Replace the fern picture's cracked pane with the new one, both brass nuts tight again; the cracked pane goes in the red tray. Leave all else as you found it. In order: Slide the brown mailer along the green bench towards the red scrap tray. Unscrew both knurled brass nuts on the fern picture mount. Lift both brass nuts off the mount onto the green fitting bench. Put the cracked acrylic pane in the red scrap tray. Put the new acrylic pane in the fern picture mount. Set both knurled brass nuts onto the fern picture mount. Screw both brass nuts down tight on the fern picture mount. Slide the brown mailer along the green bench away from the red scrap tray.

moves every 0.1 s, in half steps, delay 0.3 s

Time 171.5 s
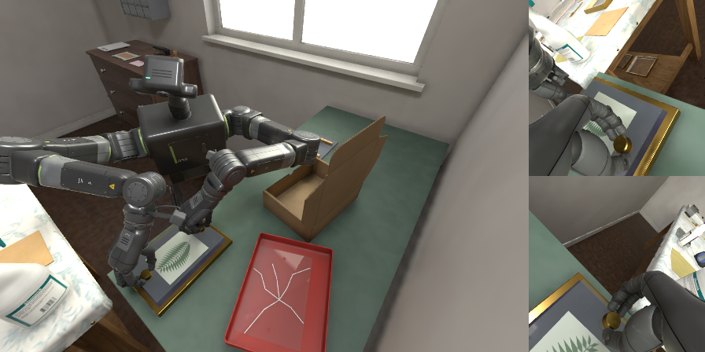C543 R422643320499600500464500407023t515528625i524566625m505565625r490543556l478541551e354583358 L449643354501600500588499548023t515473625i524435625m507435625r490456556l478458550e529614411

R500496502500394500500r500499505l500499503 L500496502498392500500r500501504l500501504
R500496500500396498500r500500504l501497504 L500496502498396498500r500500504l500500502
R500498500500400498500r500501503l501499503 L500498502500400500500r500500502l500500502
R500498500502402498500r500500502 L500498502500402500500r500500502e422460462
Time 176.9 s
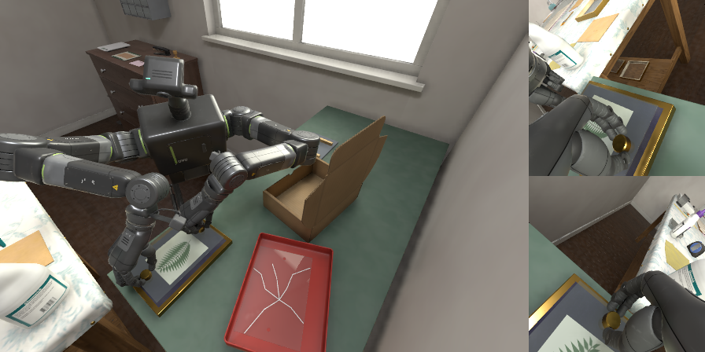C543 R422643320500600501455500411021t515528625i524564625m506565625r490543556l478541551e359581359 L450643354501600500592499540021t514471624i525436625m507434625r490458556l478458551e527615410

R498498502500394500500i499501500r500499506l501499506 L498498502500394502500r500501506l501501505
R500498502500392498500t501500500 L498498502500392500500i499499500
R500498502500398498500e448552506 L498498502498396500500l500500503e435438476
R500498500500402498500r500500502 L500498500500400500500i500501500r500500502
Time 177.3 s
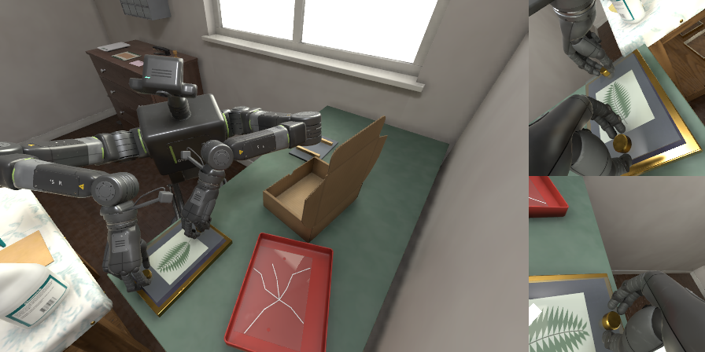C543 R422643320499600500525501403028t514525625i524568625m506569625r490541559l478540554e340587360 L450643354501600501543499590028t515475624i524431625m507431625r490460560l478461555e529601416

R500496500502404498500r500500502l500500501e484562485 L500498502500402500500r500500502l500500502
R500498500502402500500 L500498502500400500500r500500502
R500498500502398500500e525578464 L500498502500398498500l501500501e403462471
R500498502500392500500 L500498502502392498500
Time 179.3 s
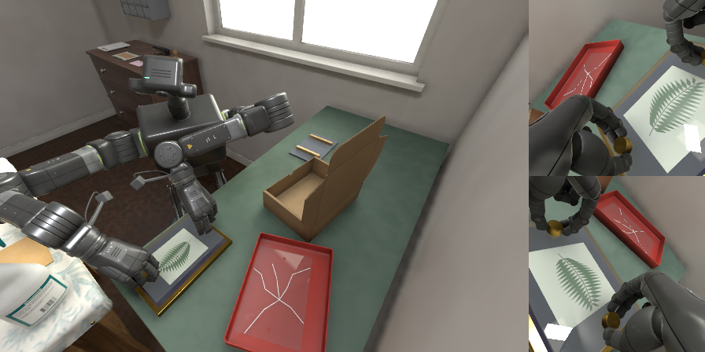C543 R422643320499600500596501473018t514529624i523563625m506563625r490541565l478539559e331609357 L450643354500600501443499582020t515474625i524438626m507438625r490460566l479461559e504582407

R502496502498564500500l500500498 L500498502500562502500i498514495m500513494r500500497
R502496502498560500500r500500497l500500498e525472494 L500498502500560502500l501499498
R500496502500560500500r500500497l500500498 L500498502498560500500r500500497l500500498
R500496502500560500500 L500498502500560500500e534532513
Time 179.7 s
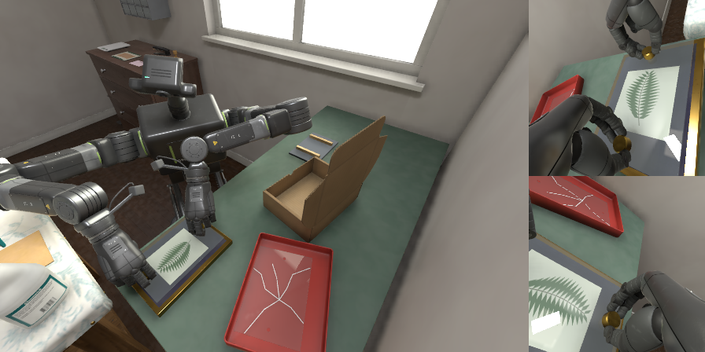C543 R422643320500600500567500426016t515531624i524562625m506562625r490541561l479540555e329604359 L449643354500600500496500600016t516469624i524438625m506439625r490460562l479461556e519588413

R500496502500560502500r500501498l500501498 L500498502500560500500r500499497l500500498
R500496502500560502500 L500498502500560502500
R500496502500560502500e553472488 L500498502500560502500
R500496502498560500500r499501499l500501499 L500498502500560502500r499499498l500499499
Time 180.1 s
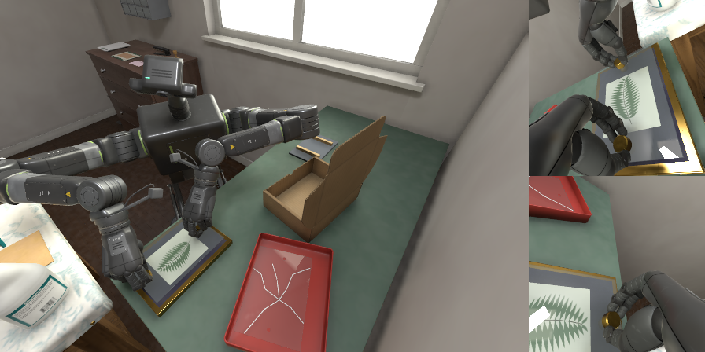C543 R422643320500600500533500406016t515531624i524562625m506562625r490541558l479540553e334599358 L450643354500600500535500594016t515470624i525439625m507439625r490460559l479460554e526595416

R500496502498560500500 L501496504500558500500
R500496502500560500500 L501496504500558500500e499538486
R500496502500560500500 L499498504500560500500r500498499l500499499
R500496502500560500500r500501499 L498498502498560500500
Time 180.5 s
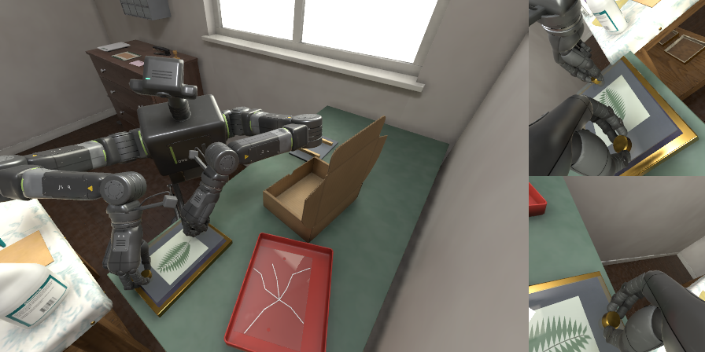C543 R422643320500600500494500400016t515531624i524562625m506562625r490542557l478541552e343594356 L450643354500600501569500572016t515469624i525439625m507438625r490459557l479459552e530603416

R500498502500560500500e558484495 L500498502498560500500e480530474
R500498502500558502500e560470503 L500498502500560500500
R500498502500558502500e562460511 L501498504500560500500
R500498502500560500500e563456517 L501498504500560500500
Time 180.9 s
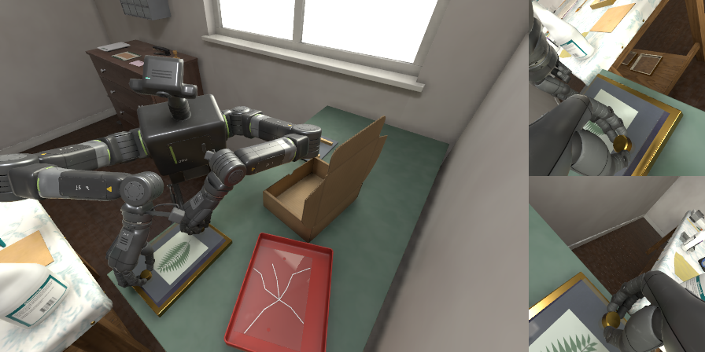C543 R422643320500600500455500411016t514531624i524562625m506562625r490543556l478542551e353591354 L449643354500600500592500540016t515469624i525438625m507438625r490457556l478458551e529610412

R500496502500560500500e561466515 L501498504500560500500
R500496502500558500500 L501498504500558500500
R500496502500540500500 L501496504500540500500t504474490m499515494
Rt509528489
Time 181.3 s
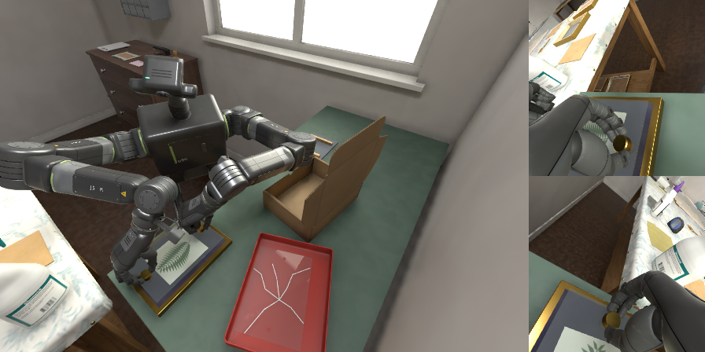C543 R422643319500600500424500435016t513531624i524562625m506562625r490543556l478542551e364584356 L449643354500600500600500501016t515469624i525438625m507438625r490457556l478458551e524614407

R499496504
Rt512528489 L501498504
hold
hold
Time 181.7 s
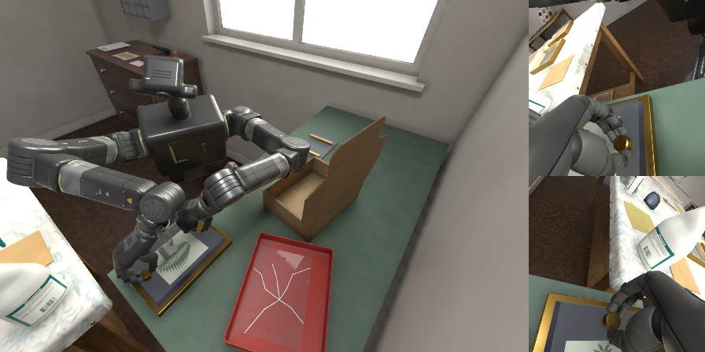C543 R422643319500600500411500454016t510531624i524561625m506562625r490543556l478542551e371582357 L449643354499600500598501479016t517469624i525438625m507439625r490457556l478458551e519616403

L500498502500468498500t500485496i498508498m499508497
L500498502500436498500t500499500i500501500m500501500
Rt511529488 L503498503500416498500t500501500i500499500m500499500e553476545
L502498502500412500500t502501500i500498500m500499500
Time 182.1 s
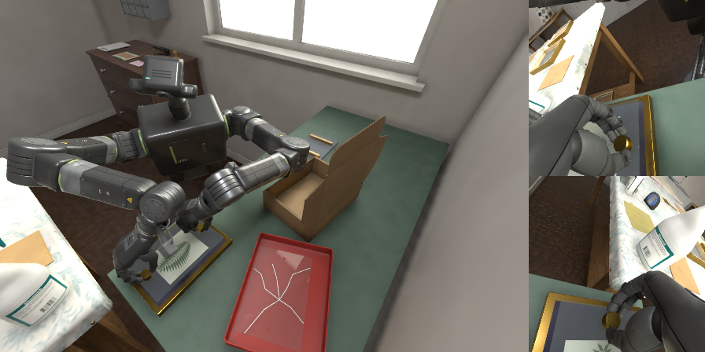C543 R422643320500600500412500453016t511531624i524562625m506562625r490543556l478542551e371582357 L449643354499600500598501479016t517470624i525438625m507439625r490457556l478458551e519616403

L502498502500412500500t502501500i500497500m500499500
L502498502498412500500t501502499m500499499e527448539
Rt512529488i497486495 L500498502498412500500t500503500i500496500m500495500r500501502l500501501
L500498502498420500500t499502500i499497500m499495499r500502506l501502505
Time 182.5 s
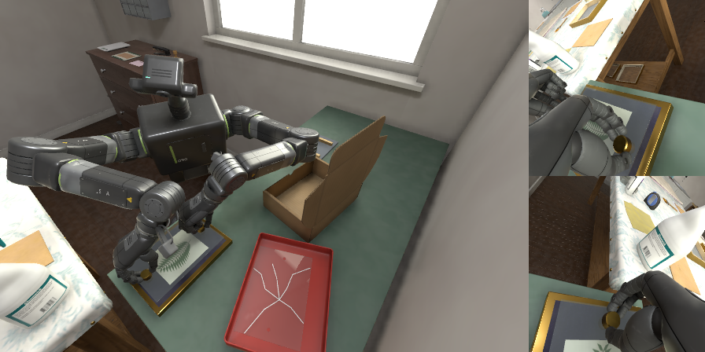C543 R422643320500600500412500453016t512531624i524562625m506562625r490543556l478542551e371582357 L449643354500600500595499533021t516472625i525436625m507436626r490457556l478458551e527612410

L498496502500446500500m499497500r500501504l500501504
Lt499500500r500503504l501502504
Lr500502504l501502503
Rt506528488 Lm500501500l501501503
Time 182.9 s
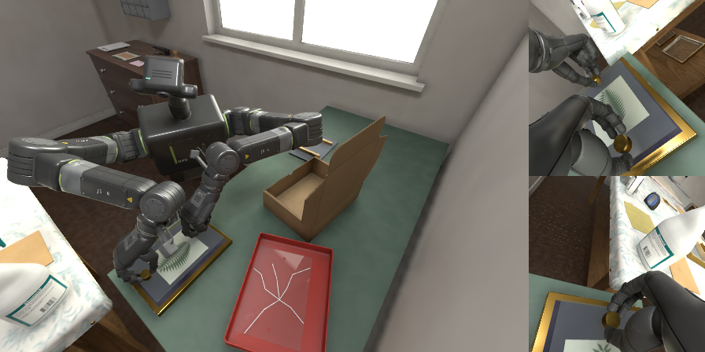C543 R422643320500600500412500453016t515531624i524562625m506562625r490543556l478542551e371583356 L450643354500600500563500577028t516474624i524432625m507431625r490459560l478460554e530602416

hold
Lr500500502l500500501
Ll500500501
L498498502r500499501
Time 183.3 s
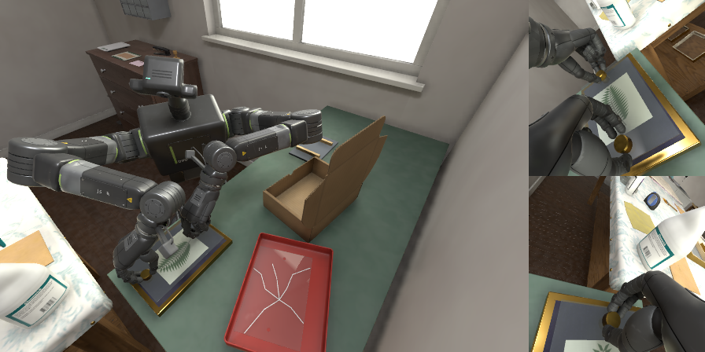C543 R422643320500600500412500453016t517531624i523562625m506562625r490543556l478542551e371583356 L450643354500600500559500580028t516474624i524432625m506432625r490461564l479461558e530599417

Lr500499501
hold
Rt505528489
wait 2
L498498502500504500500t499495500i500505500m500505500
L498498502498508500500
Rt504528489 L500498502498522500500t500495500i500506500m500505500
L500496502500534500500t500501500i500506500m500505500
L500498502500544500500t500499500i500501500m500501500
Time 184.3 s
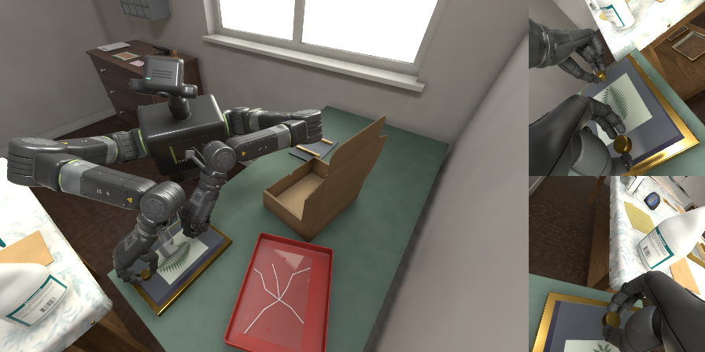C543 R422643320500600500412500453016t517531624i523562625m506562625r490543556l478542551e371583356 L449643354500600500560499580025t515473624i524433626m506433625r490460566l479461559e530599417

L500498502500548500500t500488497i498506498m500505498r500500499l500499499
L501498504500550500500t502476492i498511495m499509495r500500497l501499498e497532486
L499498504500552502500t502471489i497515494m499512494l501500497
L499498504500552500500t502473489r500500497l501500497
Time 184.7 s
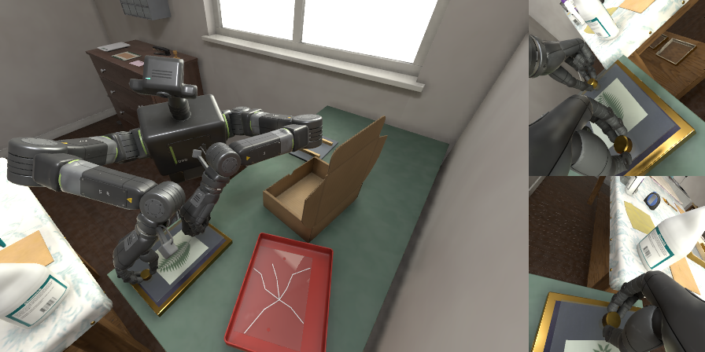C543 R422643320500600500412500453016t516531624i523562625m506562625r490543556l478542551e371583356 L449643354500600500575500567020t515473625i525437626m506437626r490460566l479461559e530604415

L498496502500552500500i497516495m500512495r500500497
L498496502500552500500t501474490r500500497l500500498
L498496502500550500500t500474490i498517494r500500497l500500498
Rt503528489i498486495 L499498504500540500500e477510479
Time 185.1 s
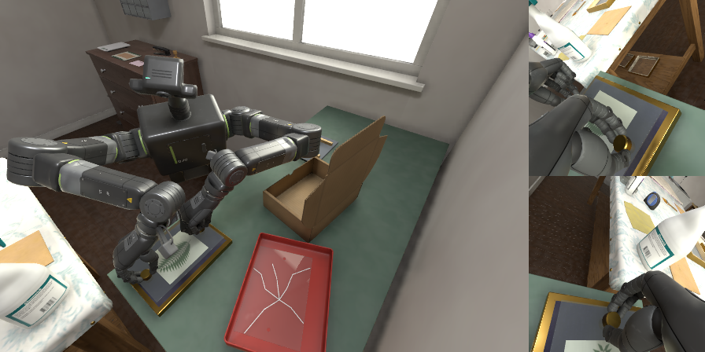C543 R422643320500600500412500453016t516531624i523562625m506562625r490543556l478542551e371582356 L450643354500600500593500538016t516469624i523437625m505438625r490460563l479461556e529610412

L499498504500528500500t498474490r500499497l500499498
L501498504500520500500
L501496504500518500500
L501498504500518500500r499499498l500499499
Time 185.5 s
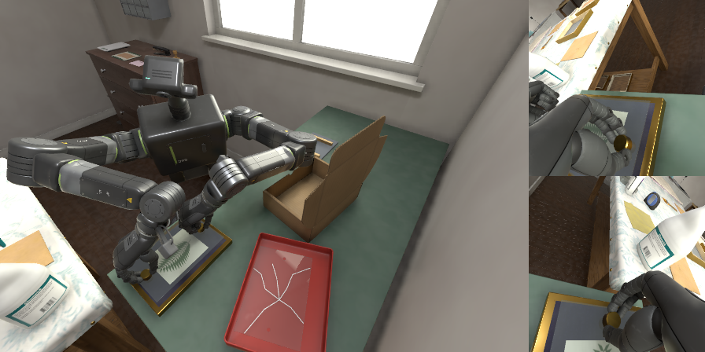C543 R422643320500600500412500453016t516531624i523562625m506562625r490543556l478542551e371582357 L449643354500600500600500507015t517469624i524437626m505439625r490460560l479461554e524614407

L501498504500516500500
L500498502500494500500
Lt497474489r500498499l500499499
hold
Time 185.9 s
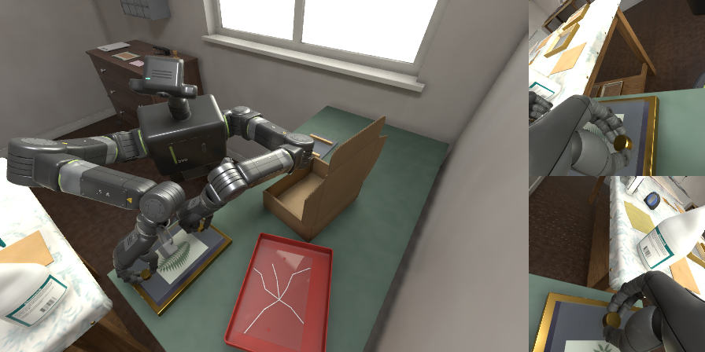C543 R422643320500600500412500453016t515531624i524562625m506562625r490543556l478542551e371582357 L449643354500600500600500495015t517469624i524437626m505439625r490459558l479460552e522615405

hold
hold
R500498502500512500500e515496503
R500498502500524500500e526488508 Lt497474490
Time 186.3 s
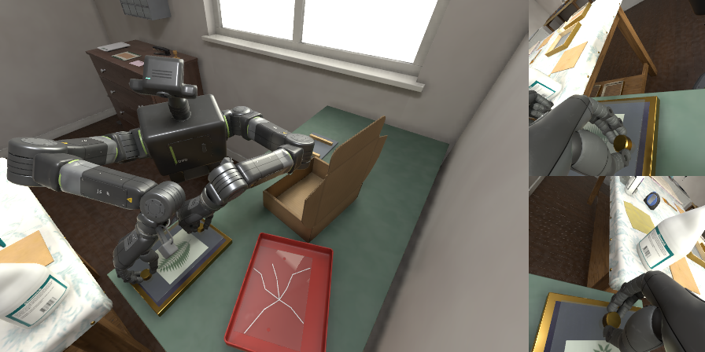C543 R422643320500600500412500453016t515531624i524562625m506562625r490543556l478542551e371582356 L449643354499600500600501496015t517469624i524438626m505439625r490457556l478458551e522615406

R500496502500530500500
R498496502500530500500
R498498502500530500500
R498498502500530500500
